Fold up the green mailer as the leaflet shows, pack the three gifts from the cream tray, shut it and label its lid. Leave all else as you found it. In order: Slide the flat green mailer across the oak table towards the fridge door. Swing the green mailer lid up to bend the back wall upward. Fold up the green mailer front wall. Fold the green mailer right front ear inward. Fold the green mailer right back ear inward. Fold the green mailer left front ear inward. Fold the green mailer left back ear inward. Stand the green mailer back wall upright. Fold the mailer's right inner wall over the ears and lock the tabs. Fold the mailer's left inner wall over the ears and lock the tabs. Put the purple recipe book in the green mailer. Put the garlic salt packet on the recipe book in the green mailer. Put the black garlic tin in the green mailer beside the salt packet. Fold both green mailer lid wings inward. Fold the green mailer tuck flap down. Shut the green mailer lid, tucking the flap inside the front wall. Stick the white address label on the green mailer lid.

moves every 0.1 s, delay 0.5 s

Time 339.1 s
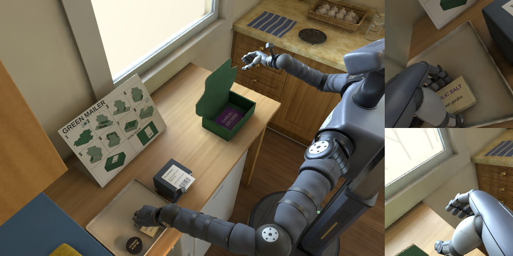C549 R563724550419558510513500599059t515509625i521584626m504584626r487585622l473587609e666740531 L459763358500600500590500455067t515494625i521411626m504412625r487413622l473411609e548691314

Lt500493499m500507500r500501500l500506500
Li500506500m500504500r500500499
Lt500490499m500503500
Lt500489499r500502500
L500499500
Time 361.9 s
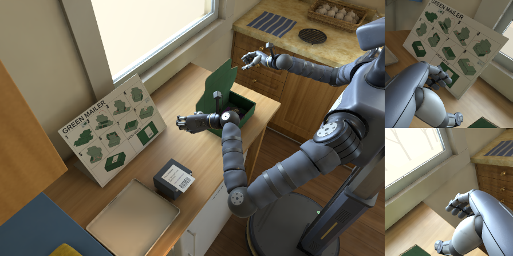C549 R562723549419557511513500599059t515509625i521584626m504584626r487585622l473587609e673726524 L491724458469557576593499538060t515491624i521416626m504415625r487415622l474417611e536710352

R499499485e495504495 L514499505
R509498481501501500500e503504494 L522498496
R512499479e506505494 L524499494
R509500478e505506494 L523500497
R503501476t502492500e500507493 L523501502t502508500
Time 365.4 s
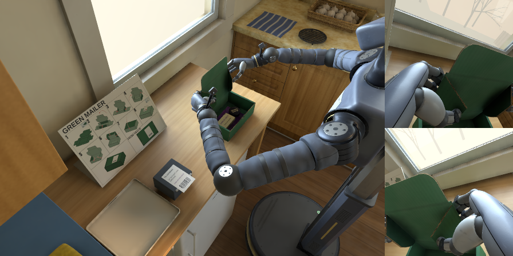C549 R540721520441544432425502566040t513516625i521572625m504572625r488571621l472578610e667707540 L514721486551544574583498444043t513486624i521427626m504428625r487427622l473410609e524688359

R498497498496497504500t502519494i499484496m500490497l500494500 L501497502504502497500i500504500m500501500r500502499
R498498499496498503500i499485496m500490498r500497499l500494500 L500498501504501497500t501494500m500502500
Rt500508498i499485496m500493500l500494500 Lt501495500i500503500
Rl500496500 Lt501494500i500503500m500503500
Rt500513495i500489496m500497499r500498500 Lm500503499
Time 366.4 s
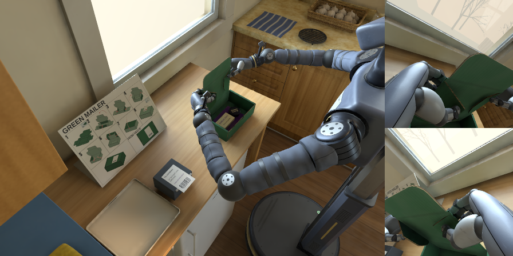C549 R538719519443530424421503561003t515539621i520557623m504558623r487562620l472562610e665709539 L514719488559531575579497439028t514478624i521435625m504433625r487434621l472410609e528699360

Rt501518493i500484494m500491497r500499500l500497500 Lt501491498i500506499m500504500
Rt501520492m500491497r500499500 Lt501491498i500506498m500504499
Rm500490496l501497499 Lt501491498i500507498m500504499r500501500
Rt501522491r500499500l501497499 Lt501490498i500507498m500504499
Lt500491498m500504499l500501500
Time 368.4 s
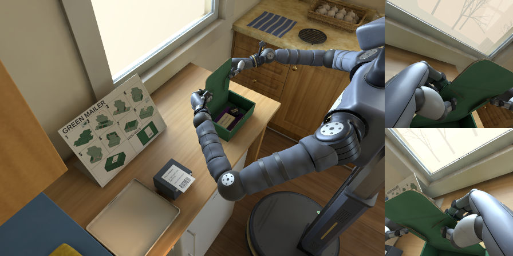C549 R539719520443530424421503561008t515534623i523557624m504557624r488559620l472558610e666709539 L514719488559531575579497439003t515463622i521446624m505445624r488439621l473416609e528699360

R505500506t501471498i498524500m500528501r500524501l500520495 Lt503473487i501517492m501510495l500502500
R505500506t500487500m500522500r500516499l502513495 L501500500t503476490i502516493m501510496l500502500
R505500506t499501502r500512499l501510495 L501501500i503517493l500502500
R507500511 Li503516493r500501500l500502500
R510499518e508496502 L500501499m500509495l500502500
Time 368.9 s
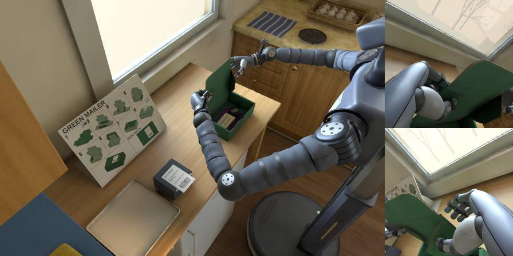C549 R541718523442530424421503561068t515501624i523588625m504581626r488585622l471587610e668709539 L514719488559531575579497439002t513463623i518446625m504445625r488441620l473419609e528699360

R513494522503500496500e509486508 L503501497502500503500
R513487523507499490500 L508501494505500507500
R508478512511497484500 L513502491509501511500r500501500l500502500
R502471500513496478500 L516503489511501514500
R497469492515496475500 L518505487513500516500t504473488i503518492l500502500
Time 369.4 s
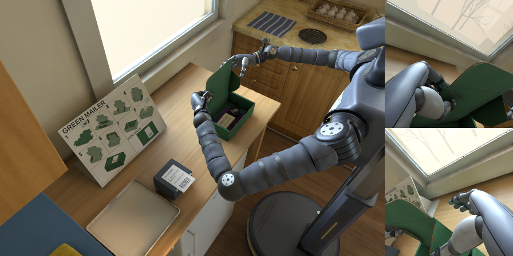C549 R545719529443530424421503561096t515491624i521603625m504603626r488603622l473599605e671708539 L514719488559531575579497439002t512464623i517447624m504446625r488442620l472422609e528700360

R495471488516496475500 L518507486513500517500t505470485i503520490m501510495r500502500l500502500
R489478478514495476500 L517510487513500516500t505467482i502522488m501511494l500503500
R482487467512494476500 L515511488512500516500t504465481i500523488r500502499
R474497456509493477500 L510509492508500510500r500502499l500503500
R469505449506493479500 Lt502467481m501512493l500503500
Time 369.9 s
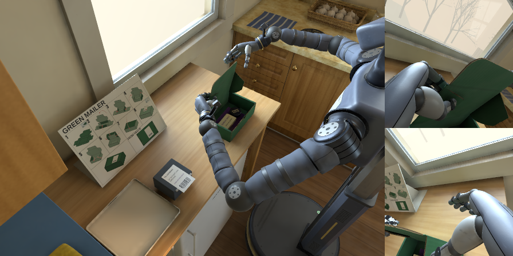C549 R548708534461560430421516559096t515491624i521603625m504603626r488603622l473599605e666691547 L521721483552530580577523441002t513463623i517446625m504446624r488443620l472424609e538714355

R467509446505493481500e433482474 L500503499
R468510446505493481500 L499503500500501500500
R469509446504494481500 Lt501467482l500503500
R470509447504494482500
R480506465503495489500
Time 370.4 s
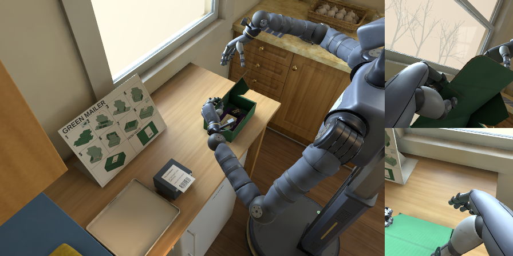C549 R540704516498581442426538555096t515491624i521603625m504603626r488603622l473599605e636678543 L527724479546527585570549447001t516462623i521445625m504446624r488446619l472428609e557732355

R492502486 Ll501503500
R500500500500500500500
L501502502
R500500501 Lr501501500l500502500
R500501493502497499500
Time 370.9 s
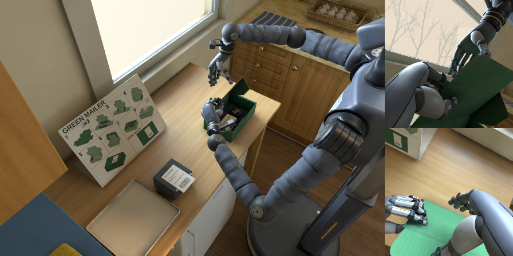C549 R526708490530581450434556551096t515491624i521603625m504603626r488603622l473599605e605671522 L526724478546526585569549447001t516462623i522445625m505446624r488446619l472431609e558733356

R501502486504494497500
R505504485503495497500 Lt500467482m500513493r500502500l500502500
R508507487502497499500
R510510490
R511511492 Lr500503499l500502500
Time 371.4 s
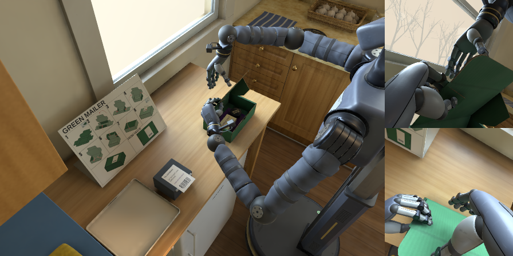C549 R526708489531581451434556551096t515491624i521603625m504603626r488603622l473599605e604670521 L526724478546527585569549447001t516462623i522445625m505446624r488446620l473435609e558733356

R510514493t502499500
R509516493e506507506 Li498521489l500502500
R507517494
R505518496t499501500 Lt503464481i498518490r501506497l500502500
R503520499t498502500
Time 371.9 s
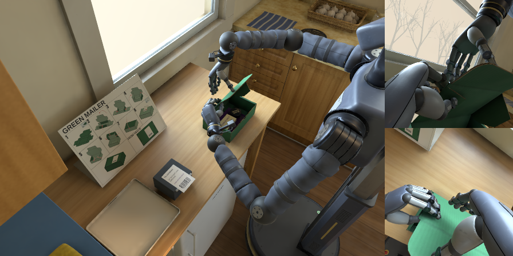C549 R530712483536582456433555549096t515492624i521603625m504603626r488603622l473599605e604672521 L527725478546527584569549446001t515463623i522447625m508446624r488446620l472437609e558733355

R501520500t497504501
R498520502t496508502 Lt506463481i498516492l501502499
R496519504502500502500t496511503
R497513504506500507500t498511504i500497501m500498500
R499503503511500514500t499518505i500493502m500496501
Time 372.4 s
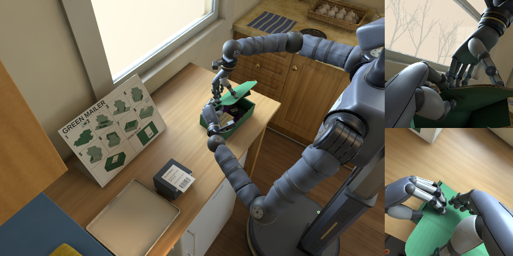C549 R533720480536582455433556549096t518485622i521603625m504603626r488603622l473599605e606677523 L527725478546527584569549446001t512465623i521450624m508447624r488443621l472439609e558733356

R500495502515500520500t499515505r500494500l499498501
R500491502517500523500t499511503i500497500m500499500 Lt507463480i497516492
R499490502517500525500i500499500e512492513
R499491502517500524500
R500495501511500516500t500504501i500507499m500502500r499506500l500507497 Lt508464481i500519490
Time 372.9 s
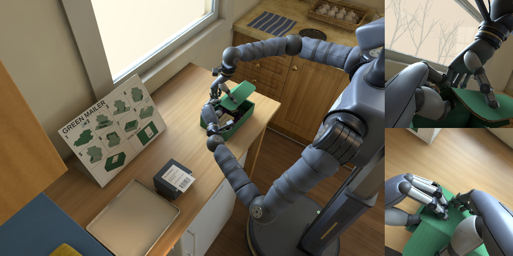C549 R531726482528588462428545552096t516484622i521600626m504602625r488603622l473599605e608679524 L526725479546527584569549447001t512465623i523449624m508447624r488444621l473441608e558733356

hold
Rt500505502i500505499
R499501502
Rt500507502
R501502502503501503500t500508502
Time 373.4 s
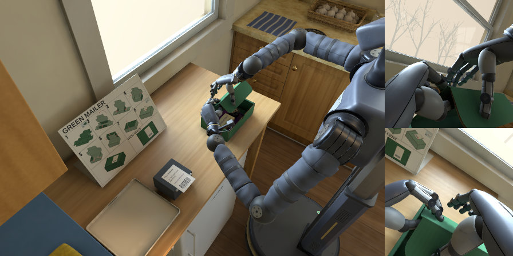C549 R530721483492599488419500558096t515488623i521598626m504601625r488598622l472596607e613676530 L526724478546527585569549447001t512464623i519448624m507447624r488446620l473441608e557733356

R502504504504502505500t500509502 Lt509464480i499518490m497513492
R502505505505503506500
R502505505505503506500t499508502
R501504504503502504500 Lt508463480i498517491m496514491r500505498
R501503503502501502500
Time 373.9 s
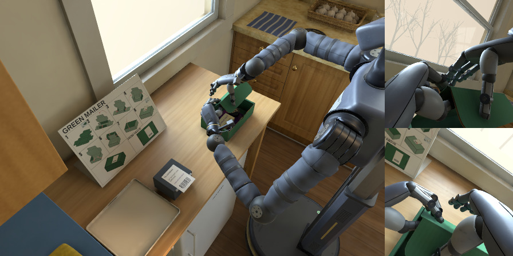C549 R530721483490599490419498559096t515488623i521603625m504602626r487603622l473601604e613676530 L526724478546527585569549447001t513464623i520448624m508447624r488446620l473441608e557733356

Rt498505501
Lt509463480i497516492m498511494
Rt498502501i500503499m500495500r500495500l500495502
Rt499501500i501497501m500481500r500485502l500489505 Li497517491m500509495r501505497
Ri501481504m499483501r499481502 Li501520490m502505498
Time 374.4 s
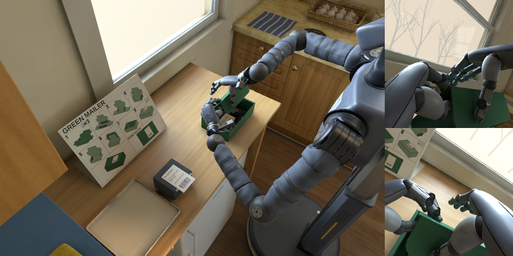C549 R530723484482598495422489561095t516493624i521603625m504602626r487603622l473601604e614678531 L526724479546527584569549447001t514464623i523448624m506448624r488447620l473441608e557733356

Rt498500500i503481504m498486501r497481501 L500501500
Rt500515500i501481503m499488501r498481499 Li499518490m501508496
Ri500481500m500487500r500483498
Rt501514500i499481500m500487500r501485498
Ri499481498m500487499r502486498 Lt509465481i499521489m501509495
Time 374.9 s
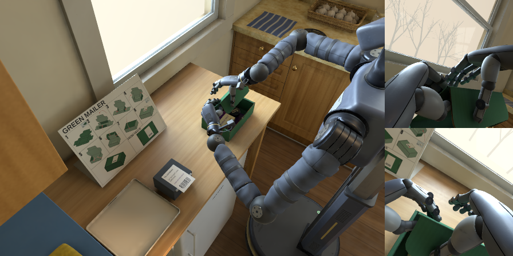C549 R530723484482598496422488561086t516492624i522599626m504588626r487590624l473591609e614678531 L526724478546527584569549447001t513464623i521448624m503447624r488447619l473441608e558733356

Ri498483497m501487498r501487498
Ri499490498m501487497r502488498
Ri499492497m501487496r501489497 Li498520490r501505498
Ri500493498m500489497r502487496
Ri500495498m501488497r502486495
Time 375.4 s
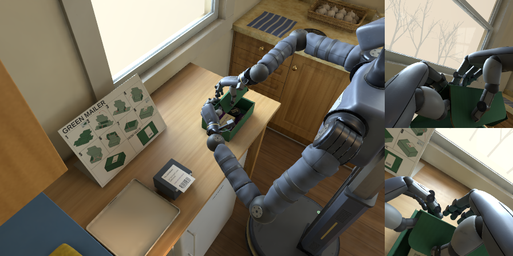C549 R531723484482598496422488561053t517500624i523567629m503570627r486565622l472589609e614678531 L526724479546527585569549447001t514463623i520446625m503446624r488446620l473441608e557733356

Ri500498499m501488495r502486493
Ri500501500m501486494r502484491
Ri500498499m500485491r501485491 L500501500t505480492i499512495m501505498r500502499
R500500499m501484490r501485491 L499501499t500498500i500501500m500501500r500501500
L498501498t500501500i500498500m500499500r500498500l500499500
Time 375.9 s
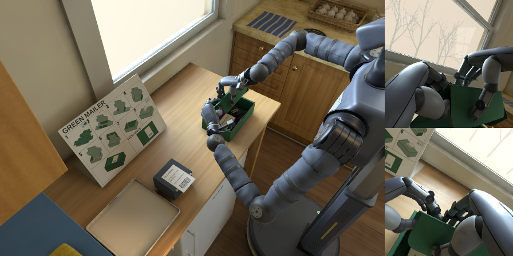C549 R530723485482598496421488561040t517499624i521554626m504555624r488554621l472589609e615678531 L526724478546527584569549447001t514463623i521446625m503446624r489446619l473441608e557733356

L496501496t500502499i500497500m499497500r500497500l500497500
L495499495t500502499i500495500m500495500r500495500l500495500
L496498494t500504499i500492500m500492500r500492501l500492500
L496499494t501511500i500485501m500487501r500485502l500488501
Rm500513506r498515507 L496499494t502511500m500487501r499488502l499490501
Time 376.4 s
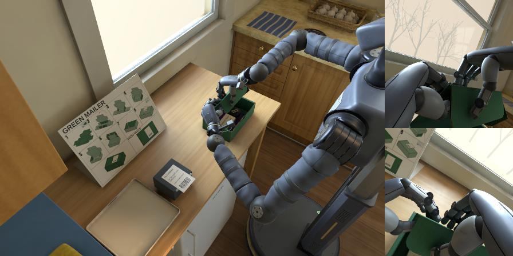C549 R530723485482598496421488560037t517497624i521552624m504547621r488546617l472590609e615678531 L526724478547527584569549446005t515466624i520446625m503446624r489446620l473441608e558733356

Rr497516508 L496500494t502510500i501491501r499491501
Rm500515507r498516508 L496500494t503507500m501496500l499497500
Rm501506502r502508503 L496501494e499497495
Rm500498499r502498499 L495500495t502503501r500499500l500499500
Rm500494498r501494497 L493500493t501501501
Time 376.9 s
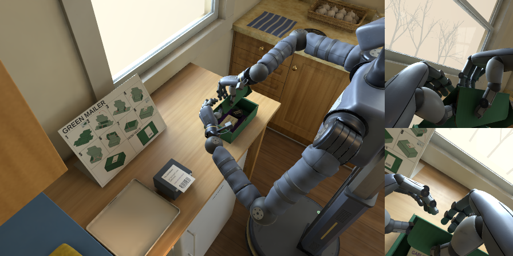C549 R530723485482598496421488561033t518499624i521552624m504543618r488542614l471590609e615678531 L524724475546527584569549446030t513477624i520432625m503433625r488432621l473429609e558732354

Rm500494498 L489499489t501499501
R502504500502500503500r500496498 L484499482500499501500t499496501
R508509496507500509500i500498499m500498499 L478498473499499502500t499495500
R512513492510501514500m500497498 L479499461497498506500
R513515491511501515500m499496497 L487501449495496511500e508485460
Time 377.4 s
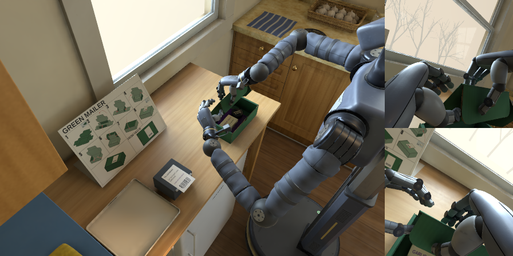C549 R530722484482598496422488561034t518503624i521552624m504554623r488554620l472590609e614678531 L521724472546527584569549446040t516484624i521429626m504429625r488428621l472426609e558731352

R513516491512500515500m500496497r500499500e499515495 L495502442493495515500
R513517491512500516500m500496497e498517493 L497502440492495517500
R512518492511500516500m501495497e497517492 L498503441492495518500
R510519494511500516500m501495498 L498504441492495517500
R508516495509500513500 L497504441492495517500
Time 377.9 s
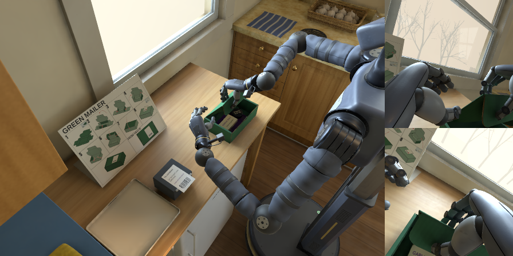C549 R534726482466594507425469559032t518503624i522550624m504551622r488550618l472590609e615683530 L512724454540534585566553447035t515479625i521429626m504429625r488428621l472426609e559727341

R504510498505500507500 L497504441492495517500
R501504500i500498499m499500501r500501500 L498505441492495517500
Rm499501501 L498505440492495517500
Ri500497499m498501502 L497505440492495517500e536498490
Rm499499501 L497505440492495517500e533499493
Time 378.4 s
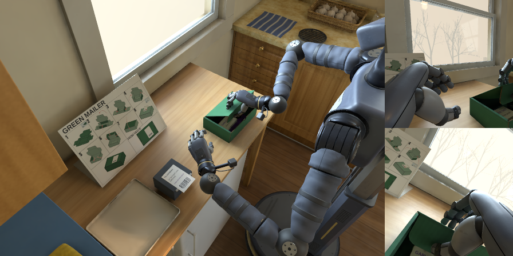C549 R539733478443579524438440550032t519502624i521550623m505550621r488550618l472590609e614691526 L510726422517556581553564444035t515479624i521429626m504429625r488428621l472426609e574718319

Rm500498500r499500500 L496509444494495518500e529506501
Rm501496497r499499500 L492518452497494518500e523516511
L488526468502495515500
L485532491507497511500
L484535509511499508500
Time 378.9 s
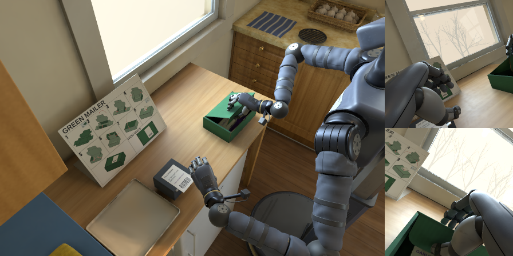C549 R540734478442577525439438549033t519502624i522550623m503552624r488551618l472590609e614692526 L508728389490569572537570439035t515479624i521429626m504429625r488428621l472426609e593717312

L484535517512500506500
L488527516509500504500
L494514509
L499503503501500500500
hold
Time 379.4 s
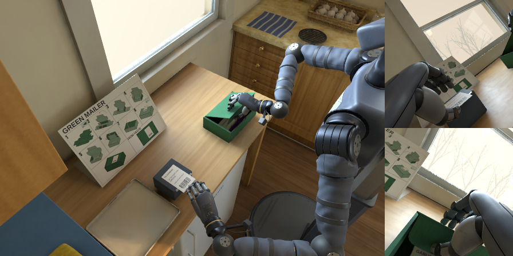C549 R540734478442577525439438549033t519502624i522549623m504551622r487550618l472589609e614692526 L501742377468558575523581446035t515479624i521429626m504429625r488428621l472426609e597729324

hold
R501505499503500503500 L500500500
R503508498505500506500
R504508497504501505500
R504506496502501501500e502513495
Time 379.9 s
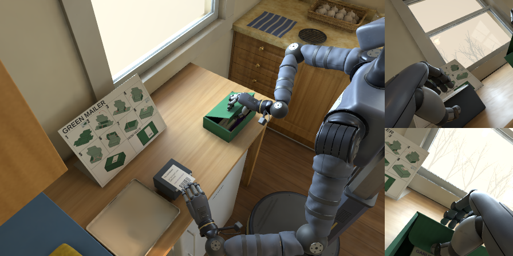C549 R540734478442577525439438549033t519502624i522549623m504551622r487550618l472589609e614692526 L498748381466550580520587454035t515479624i521429626m504429625r488428621l472426609e593735332

R504502495496502494500e505513498
R504499495491503487500
R502499497487502483500
R501501499487501483500m501498499r501499499
R500501500491500489500m502495498r502499499
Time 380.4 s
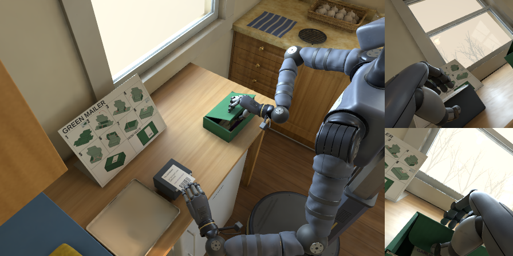C549 R541736477438573529443432546033t518502624i522550623m504551623r487550619l472589609e614696523 L498748381466550580520586454035t515479624i521429626m504429625r488428621l472426609e593735332

R500500500m502493496r502498498
Rm501490495
Rm500488493r499500500
Rm499488493
hold
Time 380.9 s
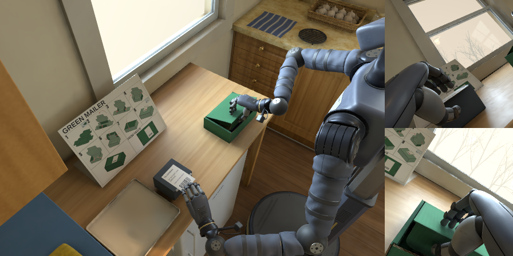C549 R543737475459590516430458558033t517502624i522548623m504553623r488550618l472590609e616697525 L498748381466550580520586454035t515479624i521429626m504429625r488428621l472426609e593735332

hold
hold
R502504499497500497500 Lt500497500i500504500m500502501r500502500l500503500
R504508498495500495500 Lt500495500i500506500m500504501r500505500l500505500
R504510498494501493500e502501501 Lt500495500m500504500l500505500
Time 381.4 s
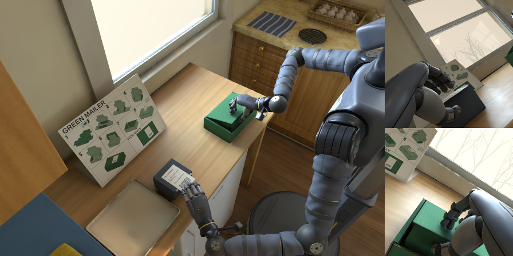C549 R543737475459590515430459558030t517502624i522547622m506547620r488550618l472590609e616697525 L498748381466550580520586454035t515479624i521429626m504429625r488428621l472426609e593735332

R503510499494501493500e502500501 Lt500497499i500503499m500501499r500504500l500504500
R502510499494500493500m498514508e503501502 Lt501488497i499507498m500504499
R502511499494500494500m498516509 Lt500497499i500502499m500501500
R501510500495500495500m498516509 Lt500491498i500504499m500503499
R500509500497500496500m495516506 Lt501488497i500506499m500504499
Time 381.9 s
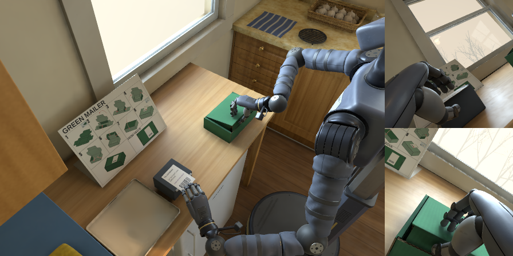C549 R544740474465593510428467560025t517504624i522547622m505542617r488550618l472590609e617698525 L498748381466550580520586454027t515475624i521434626m504432626r488432621l472430609e593735332

R499509500m497509504 Lt499504501i500496501m500500501
R500508500m499501501 Lm500499501
R500505500m503491497 Lt499511503
hold
R500499500m502493497
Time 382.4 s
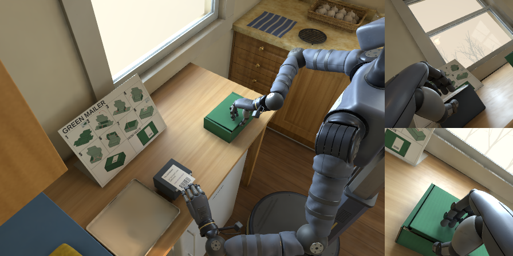C549 R545745473475597502425480563031t517505624i522547622m503557625r488550618l472590609e618699526 L498748381466550580520586454011t516464622i521440624m504435624r488434621l472432609e593735332

R500491500m500500501
R500480501500499500500m500498499
R500474503500497499500e499483508
R502477512501488498500e510476519
R503484521502479496500e525473530
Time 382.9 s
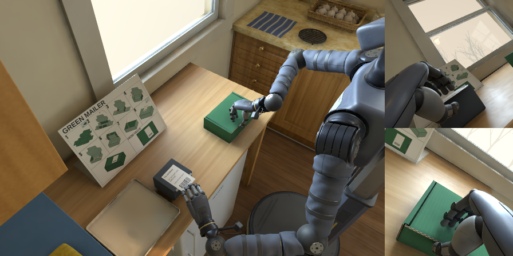C549 R545746473476597502425480563030t517505624i522547622m504553624r488550618l472590609e618700526 L498748381466550580520586454022t515472624i521434625m504434625r488434621l472432609e593735332

R504491527502474495500e534474532
R504495528503473495500e535475528 L500499502
R504498527503473495500e533477523 L496500506
R503498526502473495500e530476519 L491500510
R503498526502473495500e525474515 L489501513
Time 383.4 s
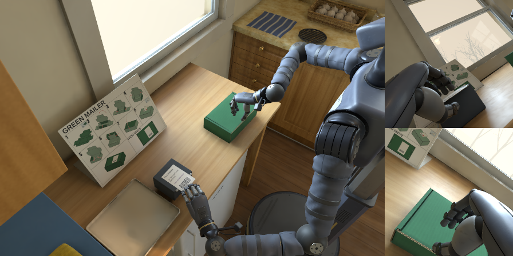C549 R546736478479598500415482549029t517505624i522547622m504552623r488550618l472590609e623691533 L498748381466550580520586454023t515472624i521434625m504434625r488434621l472432609e593735332

R503497527503473496500e519471511 L490501513
R504498527503473496500e514473507 L491500511e492500502
R504497526502473495500e508478504 L494499508
R503497525502474495500 L496499504
R502497523503475496500
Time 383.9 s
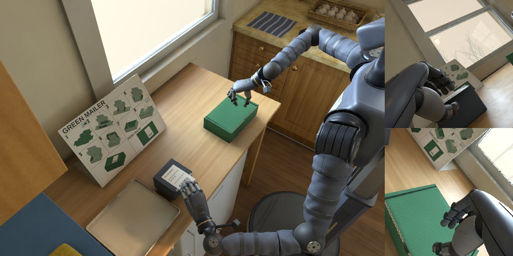C549 R548735492490599497401490501029t517505624i522547622m504552623r488550618l472590609e639677545 L495748385466550580520586454023t515472624i521434625m504434625r488434621l472432609e590735333

R502499514502483498500
R501499505500493499500
L501500500
hold
hold
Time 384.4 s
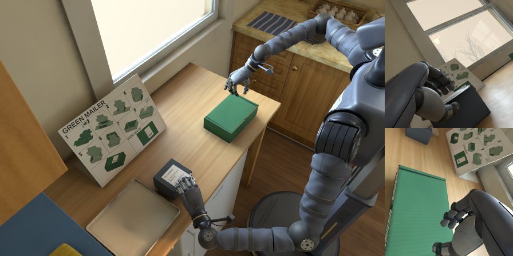C549 R550733506499600499411499455029t517505624i522547622m504552623r488550618l472590609e643668547 L492748389466550580520586454023t515472624i521434625m504434625r488434621l472432609e587735335

hold
R501501499
R501501499
hold
hold
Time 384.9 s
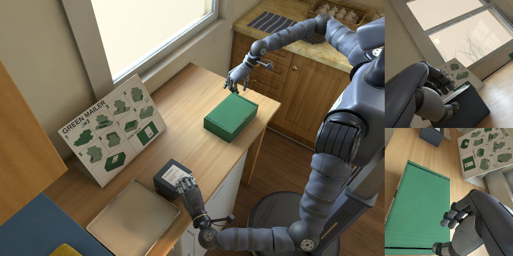C549 R550733507500600499413500450029t517505624i522547622m504552623r488550618l472590609e643668547 L492748389466550580520586454023t515472624i521434625m504434625r488434621l472432609e587735335

Lt500495500i500504500m500505500r500505500l500505500
hold
Lt500495500i500505500m500505500r500505500l500505500
Lt500496500i500505500m500505500r500505500l500505500
Lt500496500i500505500m500505500r500505500l500505500
Lt500496500i500505500m500505500r500505500l500505500
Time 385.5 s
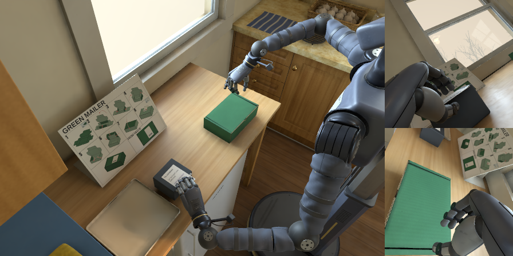C549 R550733507500600499413500450029t517505624i522547622m504552623r488550618l472590609e643669547 L492748389466550580520586454021t515471624i521435625m504435625r488434621l472433609e587735335

Lt500496500i500505500m500505500r500505500l500506500
Lt500496500i500505500m500505500r500505500l500506500
Lt500496500i500505500m500505500r500505500
Lt500495500i500502500m500500499
Lt500497499i500502499m500502499r500505500l500504500
